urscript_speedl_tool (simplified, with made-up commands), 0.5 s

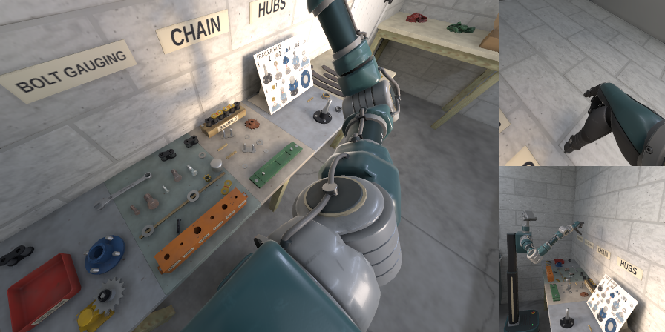R -104 26 554, -81 36 47, -45 -89 -7, 72, tips 15 -12 123, 15 105 124, 6 43 75, -10 40 66, -21 39 60. Base. Camera 637, 0 84 55, 100 0 0

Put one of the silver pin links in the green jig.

speedl(in_tool([0.000, 0.000, 0.000, 0.00, 0.00, 0.00]), a=5)
rq_move(64)
set_thumb([0.000, 0.000, 0.000])
set_index([0.000, 0.000, 0.000])
set_middle([0.000, 0.000, 0.000])
set_ring([0.000, 0.000, 0.000])
set_little([0.000, 0.000, 0.000])
set_base([-0.056, -0.193, -0.257])
